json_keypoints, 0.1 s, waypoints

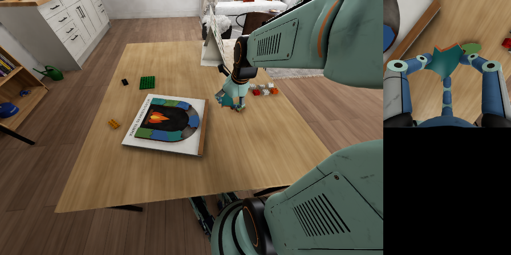R 384 -162 132, 26 -19 -95, -36 -93 9, 56, tips 0 -40 146, 29 17 146, -29 17 146. Base. Head -26 54. Camera 74 178 522, 52 -26 -81, -44 -90 0
{"arm": {"points": [352.2, -139.3, 245.8, 397.3, -127.1, 128.9, 369.8, -197.4, 135.6], "thumb": [0.0, -39.8, 146.3], "index": [29.1, 17.0, 145.5], "middle": [-29.5, 17.2, 146.0]}, "base": [0.0, 0.0, 0.000], "head": [-0.457, 0.951]}

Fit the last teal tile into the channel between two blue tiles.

{"arm": {"points": [350.6, -86.3, 234.1, 416.9, -79.0, 129.9, 403.2, -137.9, 134.6], "thumb": [0.0, -24.8, 142.5], "index": [22.0, 6.2, 142.5], "middle": [-21.8, 5.3, 142.3]}, "base": [-0.5, -0.3, 0.000], "head": [-0.452, 0.950]}
